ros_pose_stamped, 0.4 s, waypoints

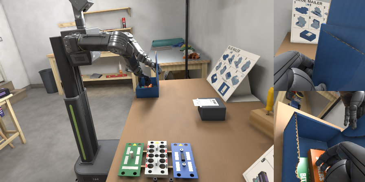R 439 -11 914, -2 -3 -100, 67 74 -3, 41, tips 13 13 105, 18 67 105, 4 66 105, -10 66 102, -23 68 92. L 543 82 980, 10 -76 -64, -99 -13 0, 6, tips 11 -36 101, 19 -53 105, 3 -55 105, -11 -57 102, -24 -53 92. Base. Camera 552 -1204 1360, -13 92 -38, 99 10 -10
right_pose: {position: {x: 0.4390, y: -0.0107, z: 0.9137}, orientation: {x: -0.360, y: -0.933, z: 0.016, w: 0.006}}
right_gripper: {position: 0.0410}
right_thumb: {thumb_x: 0.0127, thumb_y: 0.0127, thumb_z: 0.1046}
right_index: {index_x: 0.0181, index_y: 0.0669, index_z: 0.1053}
right_middle: {middle_x: 0.0036, middle_y: 0.0657, middle_z: 0.1052}
right_ring: {ring_x: -0.0105, ring_y: 0.0664, ring_z: 0.1021}
right_little: {little_x: -0.0229, little_y: 0.0678, little_z: 0.0917}
left_pose: {position: {x: 0.5430, y: 0.0820, z: 0.9799}, orientation: {x: 0.682, y: -0.597, z: 0.318, w: 0.276}}
left_gripper: {position: 0.0055}
left_thumb: {thumb_x: 0.0113, thumb_y: -0.0360, thumb_z: 0.1010}
left_index: {index_x: 0.0194, index_y: -0.0531, index_z: 0.1047}
left_middle: {middle_x: 0.0035, middle_y: -0.0552, middle_z: 0.1048}
left_ring: {ring_x: -0.0112, ring_y: -0.0570, ring_z: 0.1020}
left_little: {little_x: -0.0235, little_y: -0.0531, little_z: 0.0917}
base: {forward: 0.0000, left: 0.0000, turn_left: 0.000}

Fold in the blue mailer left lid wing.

right_pose: {position: {x: 0.4381, y: -0.0100, z: 0.9076}, orientation: {x: -0.361, y: -0.932, z: 0.025, w: 0.011}}
right_gripper: {position: 0.0445}
right_thumb: {thumb_x: 0.0129, thumb_y: 0.0122, thumb_z: 0.1046}
right_index: {index_x: 0.0181, index_y: 0.0707, index_z: 0.1053}
right_middle: {middle_x: 0.0033, middle_y: 0.0679, middle_z: 0.1060}
right_ring: {ring_x: -0.0105, ring_y: 0.0659, ring_z: 0.1021}
right_little: {little_x: -0.0229, little_y: 0.0676, little_z: 0.0917}
left_pose: {position: {x: 0.5398, y: 0.0937, z: 0.9779}, orientation: {x: 0.682, y: -0.597, z: 0.318, w: 0.278}}
left_gripper: {position: 0.0363}
left_thumb: {thumb_x: 0.0135, thumb_y: -0.0119, thumb_z: 0.1035}
left_index: {index_x: 0.0179, index_y: -0.0664, index_z: 0.1048}
left_middle: {middle_x: 0.0036, middle_y: -0.0674, middle_z: 0.1040}
left_ring: {ring_x: -0.0102, ring_y: -0.0668, ring_z: 0.1022}
left_little: {little_x: -0.0236, little_y: -0.0649, little_z: 0.0918}
base: {forward: 0.0000, left: 0.0002, turn_left: 0.000}
